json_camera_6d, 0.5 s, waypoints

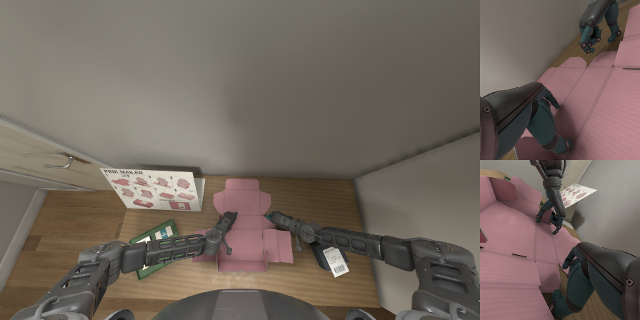R 179 327 866, -12 30 95, -87 -49 4, 29, tips 16 16 107, 16 77 108, 6 44 74, -10 40 66. L -48 333 872, 1 36 93, -50 81 -31, 44, tips 12 -7 124, 15 -89 125, 6 -44 73, -10 -40 65. Base. Head 0 69. Camera 950, 0 -36 -93
{"right": {"position": [0.179, 0.327, 0.866], "rotation": [-0.476, 0.819, -0.322, -0.871, -0.489, 0.043], "gripper": 0.029, "thumb": [0.016, 0.016, 0.107], "index": [0.016, 0.077, 0.108], "middle": [0.006, 0.044, 0.074], "ring": [-0.010, 0.040, 0.066]}, "left": {"position": [-0.048, 0.333, 0.872], "rotation": [0.865, 0.464, -0.190, -0.501, 0.808, -0.310], "gripper": 0.044, "thumb": [0.012, -0.007, 0.124], "index": [0.015, -0.089, 0.125], "middle": [0.006, -0.044, 0.073], "ring": [-0.010, -0.040, 0.065]}, "base": [0.000, 0.000, 0.000], "head": [-0.002, 1.200]}

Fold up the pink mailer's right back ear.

{"right": {"position": [0.180, 0.336, 0.886], "rotation": [-0.476, 0.819, -0.320, -0.871, -0.489, 0.044], "gripper": 0.029, "thumb": [0.016, 0.016, 0.107], "index": [0.016, 0.077, 0.108], "middle": [0.006, 0.044, 0.075], "ring": [-0.010, 0.040, 0.067]}, "left": {"position": [-0.054, 0.343, 0.885], "rotation": [0.868, 0.462, -0.180, -0.496, 0.807, -0.321], "gripper": 0.049, "thumb": [0.015, -0.004, 0.125], "index": [0.015, -0.091, 0.125], "middle": [0.006, -0.044, 0.072], "ring": [-0.010, -0.040, 0.065]}, "base": [0.000, 0.000, 0.000], "head": [-0.001, 1.200]}
